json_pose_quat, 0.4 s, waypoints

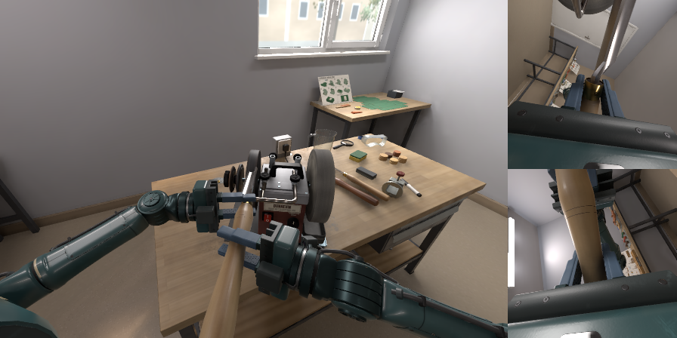R 336 140 331, 14 99 -5, -16 -2 -99, 31. L 459 133 312, 34 -94 -2, 19 5 98, 26. Base. Head 16 32. Camera 116 25 638, 81 24 -54, 28 -96 0
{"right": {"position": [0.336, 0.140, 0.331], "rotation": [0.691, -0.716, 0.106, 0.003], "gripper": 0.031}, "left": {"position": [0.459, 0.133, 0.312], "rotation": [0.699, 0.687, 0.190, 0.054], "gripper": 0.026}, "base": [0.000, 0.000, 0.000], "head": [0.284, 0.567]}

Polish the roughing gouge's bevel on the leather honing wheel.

{"right": {"position": [0.336, 0.140, 0.348], "rotation": [0.698, -0.711, 0.081, -0.023], "gripper": 0.000}, "left": {"position": [0.458, 0.133, 0.327], "rotation": [0.702, 0.684, 0.193, 0.051], "gripper": 0.048}}
